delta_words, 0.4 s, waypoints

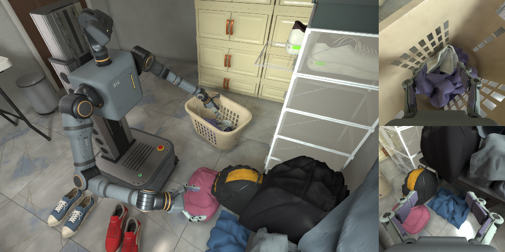R -5 829 405, 85 50 17, 17 5 -98, 106. L 152 1114 1286, 59 81 3, 5 1 -100, 71. Camera 1348, -5 70 71, 100 7 0

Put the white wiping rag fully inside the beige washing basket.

R right 0 L right 5 up 86 near 11 tipright 3 open 27
